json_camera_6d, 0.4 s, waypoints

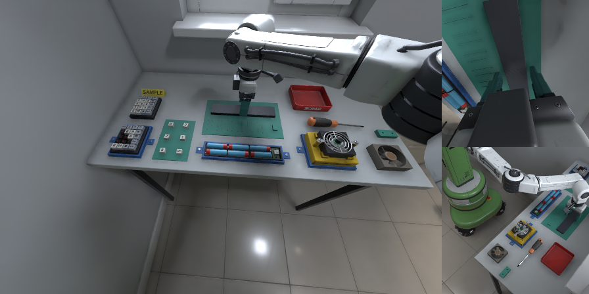R 85 -155 553, 0 52 85, 7 -85 52, 61. Base. Camera 422, 0 -52 -85
{"arm": {"position": [0.085, -0.155, 0.553], "rotation": [-0.997, -0.063, 0.038, 0.074, -0.851, 0.520], "gripper": 0.061}, "base": [0.000, 0.000, 0.000]}

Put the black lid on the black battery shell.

{"arm": {"position": [0.085, -0.149, 0.566], "rotation": [-0.997, -0.063, 0.038, 0.074, -0.851, 0.519], "gripper": 0.061}, "base": [0.000, 0.000, 0.000]}
